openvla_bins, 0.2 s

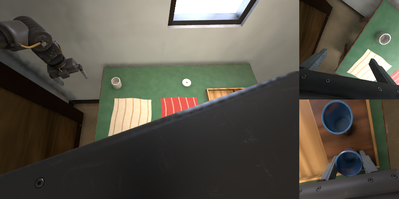R 653 135 815, 0 21 98, 100 -2 0, 54. L -385 -102 711, 0 41 91, 94 -31 14, 110. Base. Head -20 66. Camera 863, 0 -41 -91

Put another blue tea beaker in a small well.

128 128 128 128 127 128 164 128 128 128 128 128 128 255 128 128 128 128 128
